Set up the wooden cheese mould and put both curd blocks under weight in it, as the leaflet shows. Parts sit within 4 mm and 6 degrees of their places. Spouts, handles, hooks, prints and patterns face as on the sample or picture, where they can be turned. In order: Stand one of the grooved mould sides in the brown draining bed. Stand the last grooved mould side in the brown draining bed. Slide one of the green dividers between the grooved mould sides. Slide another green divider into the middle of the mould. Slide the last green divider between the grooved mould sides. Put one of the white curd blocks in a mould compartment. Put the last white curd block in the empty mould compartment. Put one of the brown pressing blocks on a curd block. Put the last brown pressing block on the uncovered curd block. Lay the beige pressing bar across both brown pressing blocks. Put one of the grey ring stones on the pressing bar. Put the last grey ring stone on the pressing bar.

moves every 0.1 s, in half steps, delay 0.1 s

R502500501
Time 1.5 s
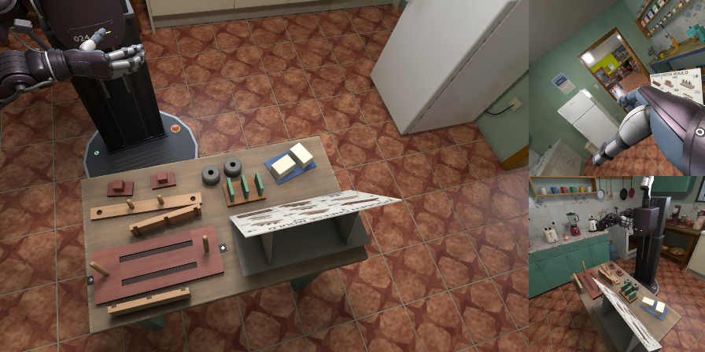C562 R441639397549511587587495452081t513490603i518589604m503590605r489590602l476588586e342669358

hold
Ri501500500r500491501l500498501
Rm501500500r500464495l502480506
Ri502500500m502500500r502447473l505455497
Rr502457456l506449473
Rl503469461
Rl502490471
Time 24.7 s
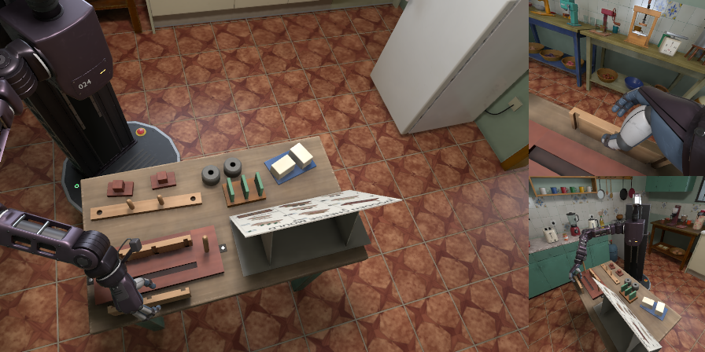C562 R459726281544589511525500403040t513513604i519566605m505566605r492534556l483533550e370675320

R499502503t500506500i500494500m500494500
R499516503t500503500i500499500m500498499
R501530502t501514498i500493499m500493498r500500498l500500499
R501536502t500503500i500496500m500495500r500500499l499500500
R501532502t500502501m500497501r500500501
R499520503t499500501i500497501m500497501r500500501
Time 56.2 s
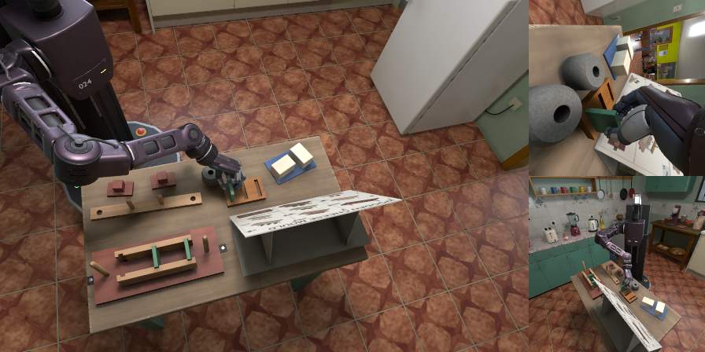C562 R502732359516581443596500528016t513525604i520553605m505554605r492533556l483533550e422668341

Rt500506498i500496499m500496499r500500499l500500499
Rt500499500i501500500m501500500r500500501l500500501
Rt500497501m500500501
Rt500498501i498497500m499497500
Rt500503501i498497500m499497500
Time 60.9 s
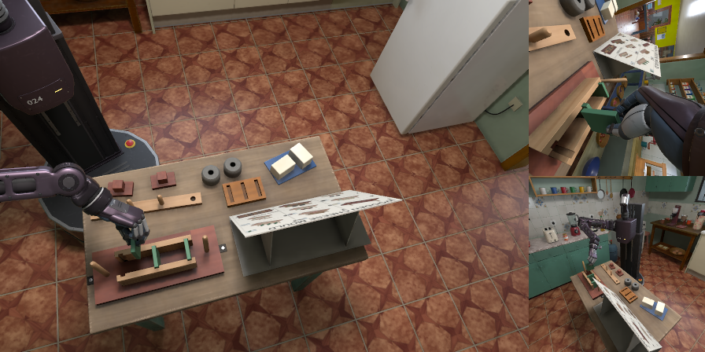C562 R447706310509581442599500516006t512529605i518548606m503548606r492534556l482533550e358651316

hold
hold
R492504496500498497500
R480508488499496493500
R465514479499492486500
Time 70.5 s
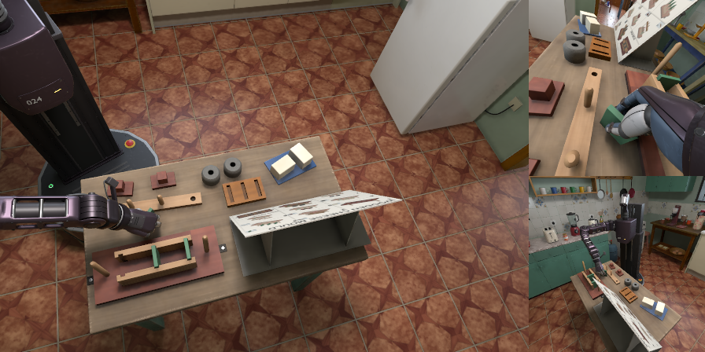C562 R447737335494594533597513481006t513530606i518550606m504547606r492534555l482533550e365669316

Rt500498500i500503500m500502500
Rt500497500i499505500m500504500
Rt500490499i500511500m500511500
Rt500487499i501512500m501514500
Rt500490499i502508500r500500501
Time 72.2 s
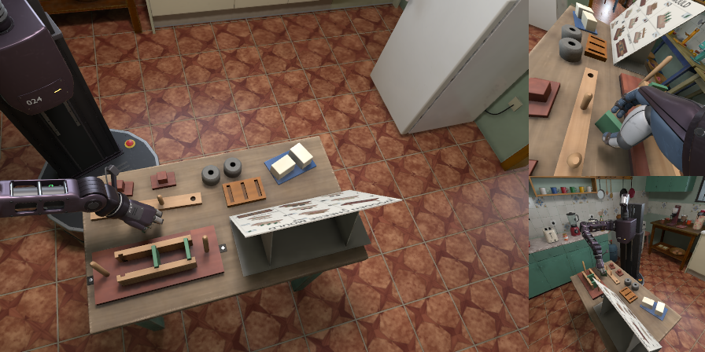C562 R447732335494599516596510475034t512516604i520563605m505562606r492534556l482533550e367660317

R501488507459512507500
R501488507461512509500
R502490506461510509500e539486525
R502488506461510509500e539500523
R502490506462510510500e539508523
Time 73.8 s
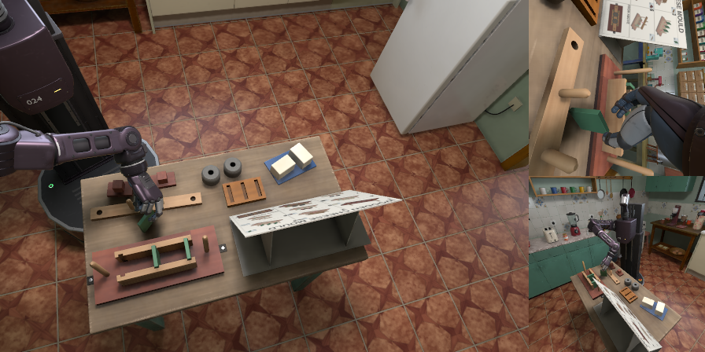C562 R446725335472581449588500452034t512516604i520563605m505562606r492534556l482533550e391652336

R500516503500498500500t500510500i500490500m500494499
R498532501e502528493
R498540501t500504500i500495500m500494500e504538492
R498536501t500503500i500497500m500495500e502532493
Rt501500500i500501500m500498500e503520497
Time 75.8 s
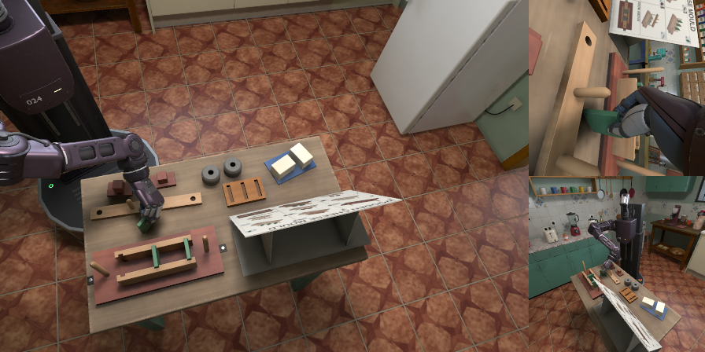C562 R446733335472581448588500453006t511530606i518549606m502548607r492533553l482533548e392659335

hold
R498500501
hold
hold
R498488501
R498474501
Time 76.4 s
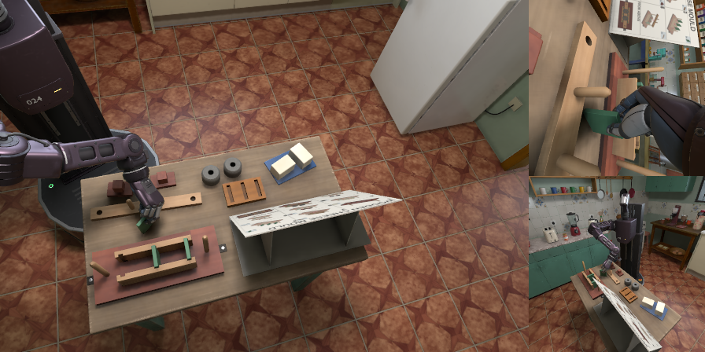C562 R446733335472581448588500453006t511530606i518549606m502548607r492533553l482533548e392659335

R499452498499492498500e488446504
R495438494496484495500e477428503
R488432482495474494500e454426488
R483436470495468494500e435446467
R479446458494464492500e420468452
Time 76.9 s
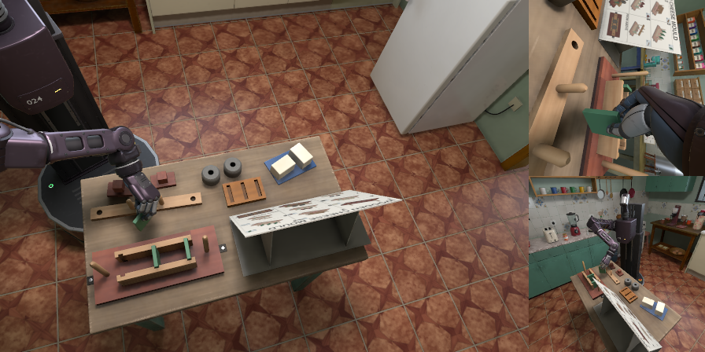C562 R445722333479580444592497461006t511530606i518549606m502548607r492533553l482533548e387647334

R478456454495462491500
R477466449495462491500
R476472448497462490500e400506449
R475478446497462490500e387530442
R473482444497462490500e384550445
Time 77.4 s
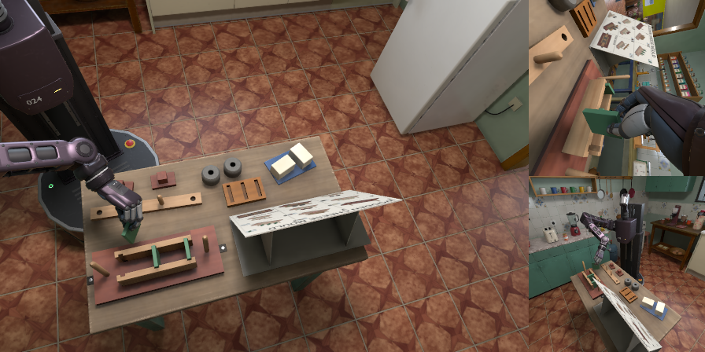C562 R441712321503579438599489492006t511530606i518549606m502548607r492533553l482533548e366642323

R474486442497464490500e384556455
R474490439497464490500e391558467
R475498440500468490500e410550480
R480508447499474493500e432542488
R487518464501480494500
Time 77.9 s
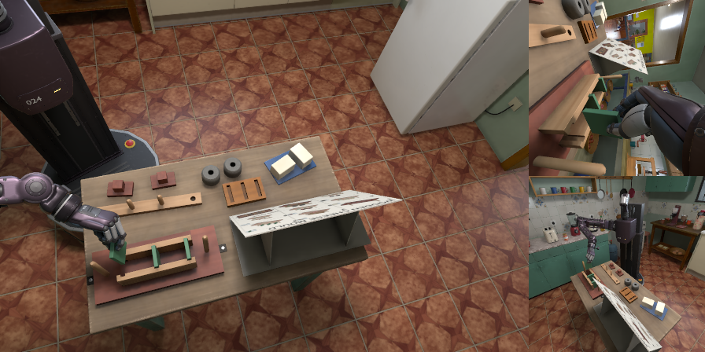C562 R435709307528576442596481522006t511530606i518549606m502548607r492533553l482533548e340654313

R493522482499486496500
R497516497
R498508501
hold
hold
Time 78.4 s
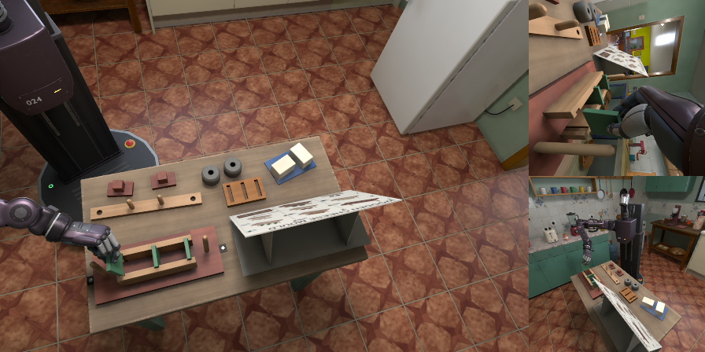C562 R434712302536575445592478531006t511530606i518549606m502548607r492533553l482533548e334660312

hold
R500508503499496496500
R500516503497492493500
R497516503
R500510503
R501504502504500502500
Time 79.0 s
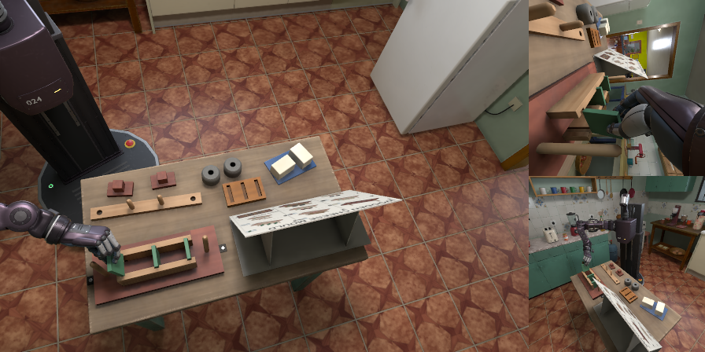C562 R433715302540573445591476535006t511530606i518549606m502548607r492533553l482533548e333664311

R503502500510500502500
hold
R500502500
R497500500500500503500
R498500501499500506500
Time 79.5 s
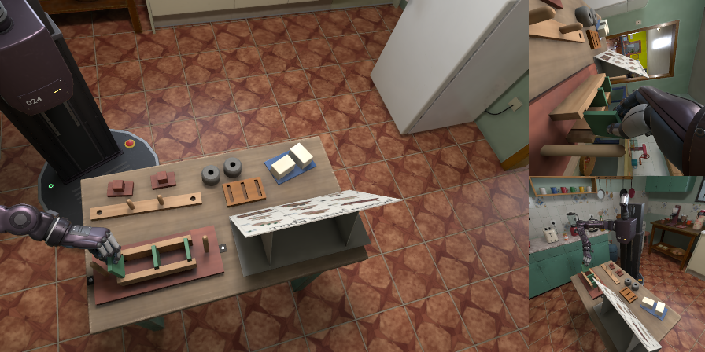C562 R434716302540576449591475534006t511530606i518549606m502548607r492533553l482533548e333663311

R505500503496500514500
R514504504493500523500
R518504506491500528500
R518506506493500526500
R509506505495500519500
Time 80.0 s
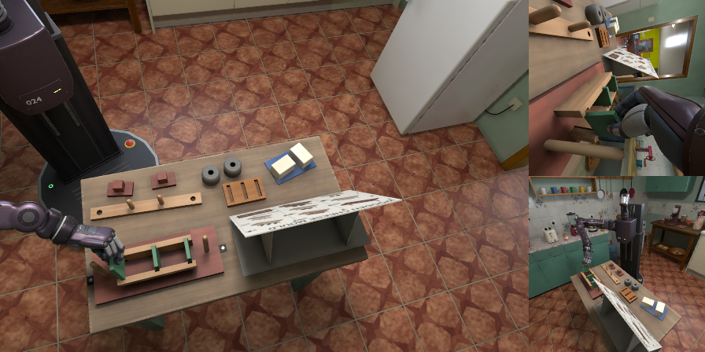C562 R435717302530579446593489535006t511530606i518549606m502548607r492533553l482533548e341654313

hold
hold
R501500502
hold
R503492503
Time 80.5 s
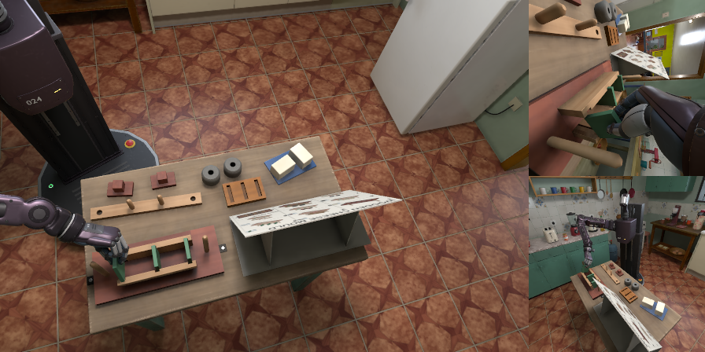C562 R436717302523580444594497535006t511530606i518549606m502548607r492533553l482533548e347649315

R501480502
R500462503
R500444503
R500438503
R501446502
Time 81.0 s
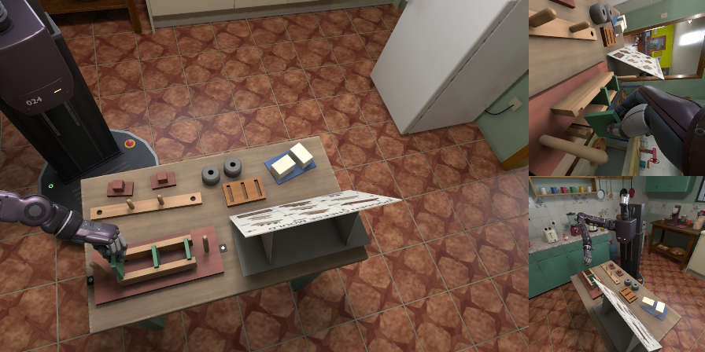C562 R436713302523580444594497535006t511530606i518549606m502548607r492533553l482533548e347643317

R501466502
R501484502
hold
hold
B500499501
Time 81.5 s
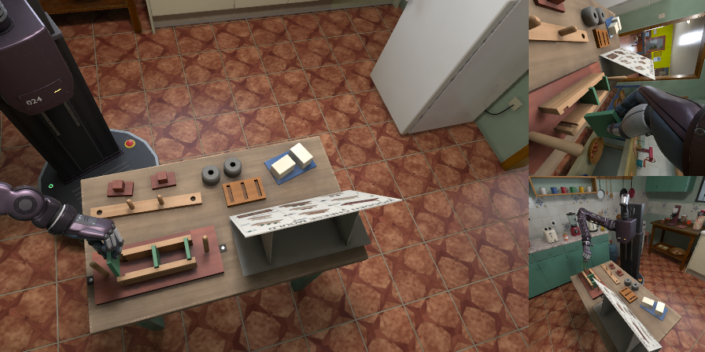C562 R436704302523580444594497535006t511530606i518549606m502548607r492533553l482533548e347635321

B501494508
B502482521
B504469536
B506457549
B509449559
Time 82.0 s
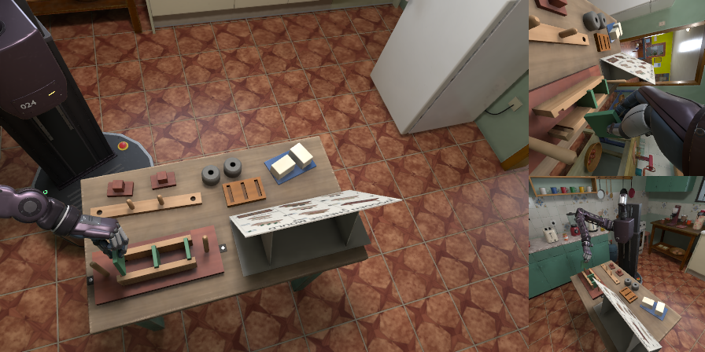C562 R439704302527580446591497542006t511530606i518549606m502548607r492533553l482533548e348636315

B510444566
R500500500 B510442568
B510442568
B509446563
B508453555
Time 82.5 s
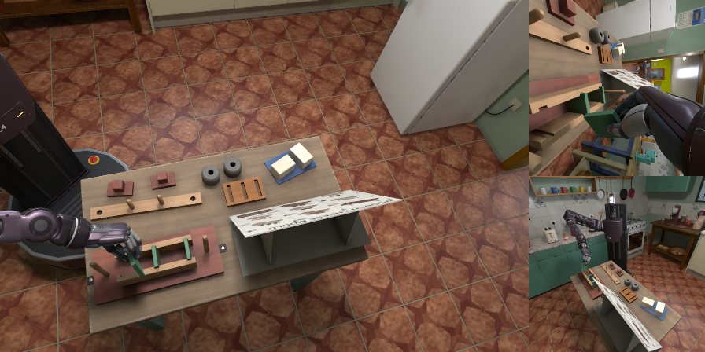C562 R448704301539580454578497562006t511530606i518549606m502548607r492533553l482533548e357635293

B506463543
B504475530
B502487515
hold
R499498504500500498500
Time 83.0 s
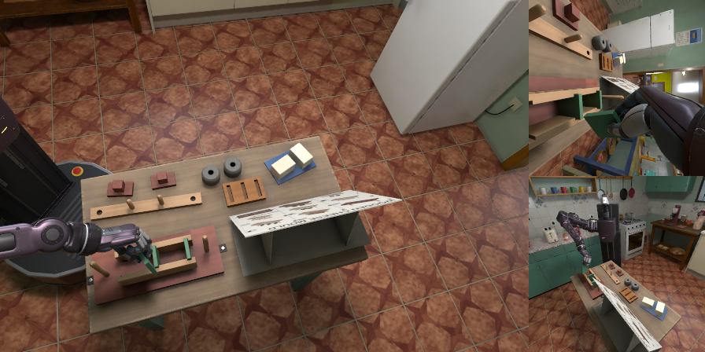C562 R453704301544580459570497571006t511530606i518549606m502548607r492533553l482533548e365635281

hold
hold
hold
hold
hold
R495502503499504502500
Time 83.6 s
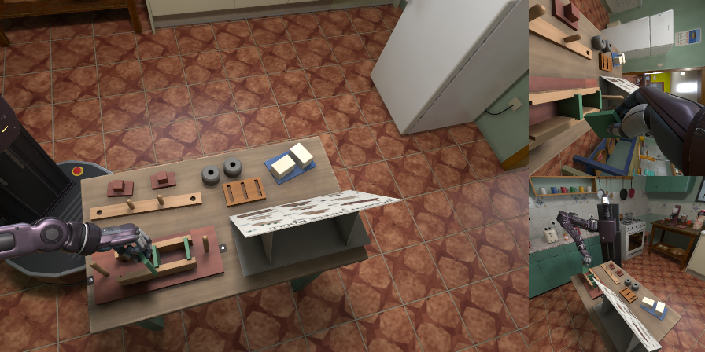C562 R453704301545579459570497571006t511530606i518549606m502548607r492533553l482533548e364636280

R491504504499506504500
R485508506498512509500
R483510506497518513500
R480514509499524519500
R477514508499528523500e522480530
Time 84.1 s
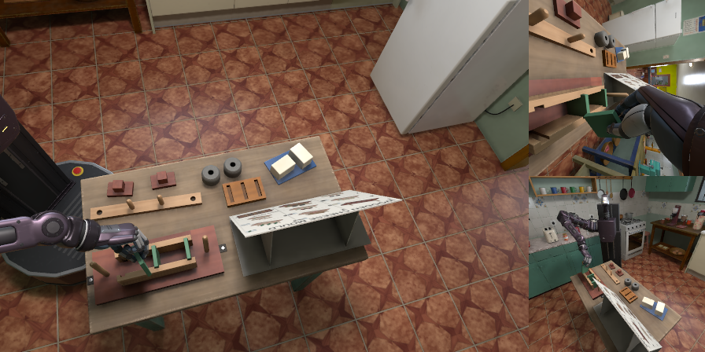C562 R450706302536582454577502564006t511530606i518549606m502548607r492533553l482533548e365635281

R477514508500532525500e521494519
R477514508500532525500e521510509
R477516508500532525500e519520501
R477516506501530522500e516520500
R479514505502524518500e514518499
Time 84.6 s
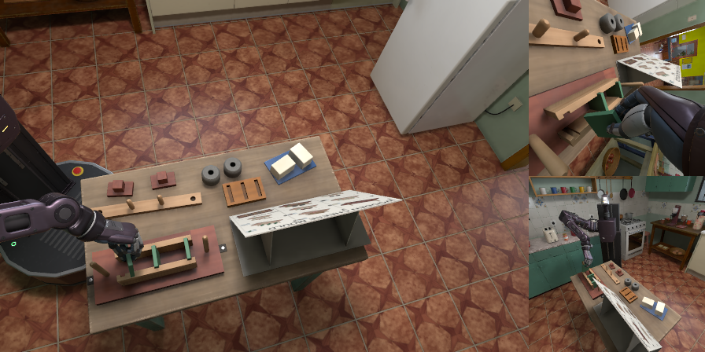C562 R444710303506586449588519543006t511530606i518549606m502548607r492533553l482533548e370634285

R483512504501518514500e510514498
R487508505502514510500e507514496
R491506504502510508500e505514495
R495502503
hold
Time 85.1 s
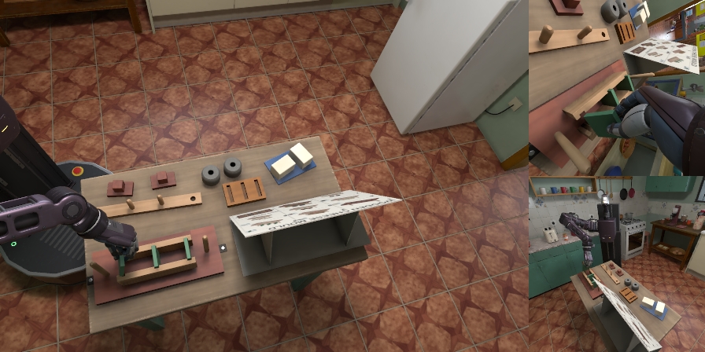C562 R440713303490587451591527531006t511530606i518549606m502548607r492533553l482533548e372638284

R499500502
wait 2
R499506502498502499500
R497510503
R497512503498502499500
R499506504
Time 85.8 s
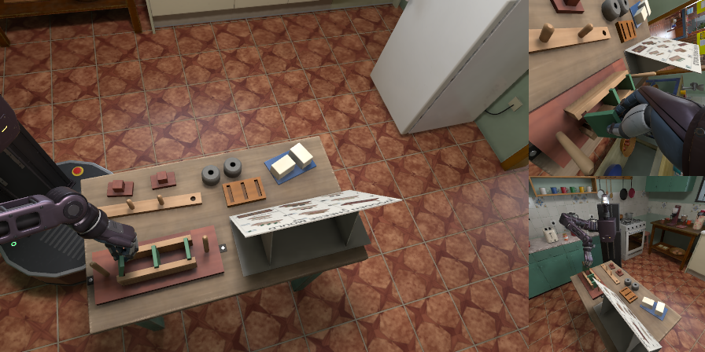C562 R439714303490587451591527530006t511530606i518549606m502548607r492533553l482533548e373639284

R500504506502500500500
R498500507504500501500
R498500500511500503500
R501500496516500504500
R503502495
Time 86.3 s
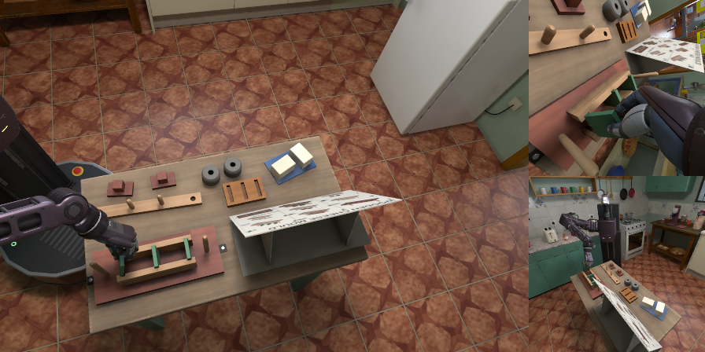C562 R439715304490588453591527530006t511530606i518549606m502548607r492533553l482533548e373640284

R502502500506500500500
R502500501
R502498501501500496500
hold
hold
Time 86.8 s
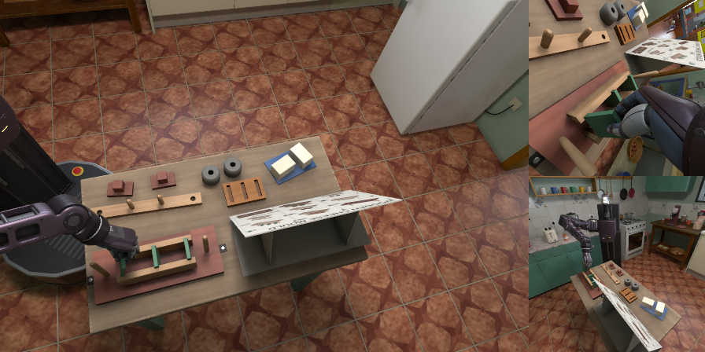C562 R440716303489590459591525532006t511530606i518549606m502548607r492533553l482533548e372641282

hold
hold
R492502500503500487500
R484504496506500474500
R478506493508500467500
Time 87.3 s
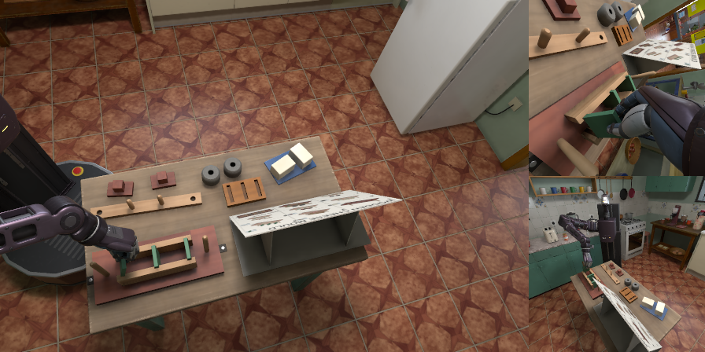C562 R440716303492591459592522532006t511530606i518549606m502548607r492533553l482533548e370642281

R478508495509500469500
R485506499507500480500
hold
hold
hold
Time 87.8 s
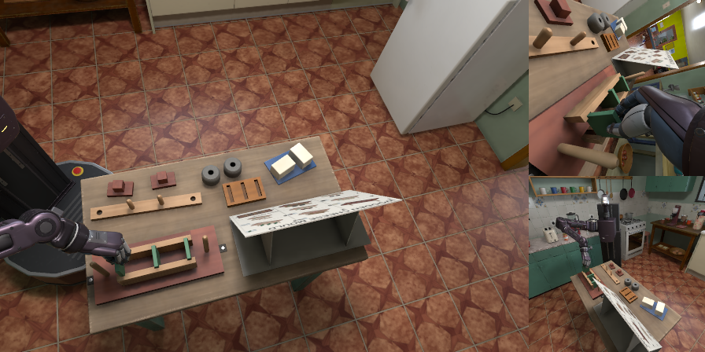C562 R436717302511593465594501533006t511530606i518549606m502548607r492533553l482533548e361647273

hold
R499508502499500496500
R498520500498500492500
R496532501e496546484
R498536500
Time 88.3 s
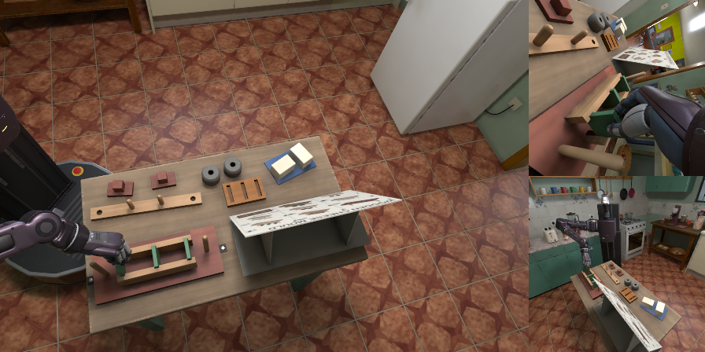C562 R436720302513592464594499533006t511530606i518549606m502548607r492533553l482533548e361649272

R499534502
R500528502
R499524502
R499518502
R499510502
